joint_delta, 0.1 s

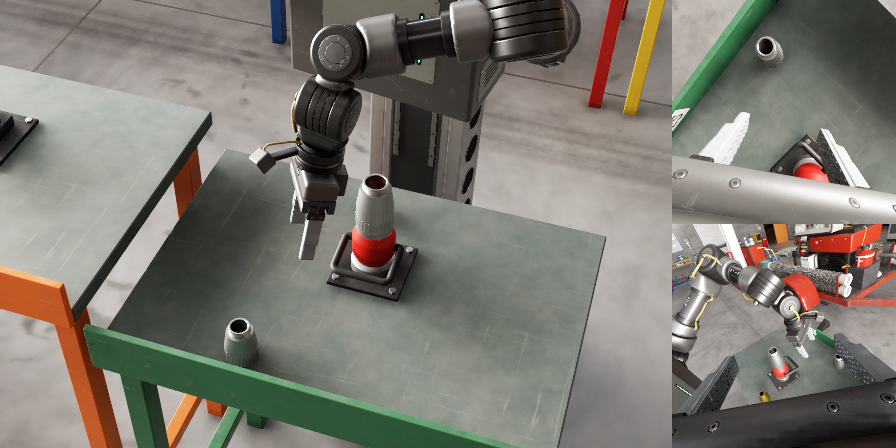R joints 103 55 -34 126 -64 25 -54, 402 -164 467, 34 88 -32, 93 -36 -1, 110. L joints 127 13 -116 100 -61 19 -55, 559 86 174, 23 -9 -97, -78 -61 -13, 77. Torso joints 581. Camera 1477 622 1229, -63 -33 -70, -46 89 0

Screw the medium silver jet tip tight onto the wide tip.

R499501500501501500500500 L419479513425510398716500
